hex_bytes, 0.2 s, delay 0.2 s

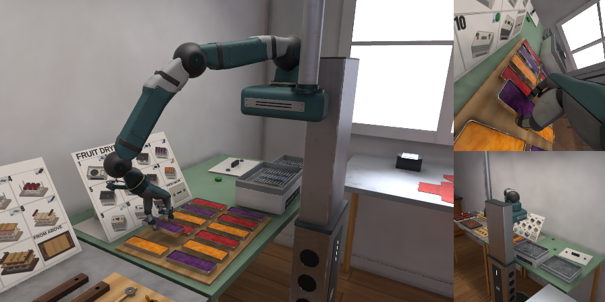R -188 485 937, 21 96 -20, 67 1 74, 26, tips 16 19 124, 15 75 125, 6 44 64. Base. Camera 548, 1 26 97, 100 -2 0

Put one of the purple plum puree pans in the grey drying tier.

5F992477C7EE7D36F5E27800800800800800800800800800800800800
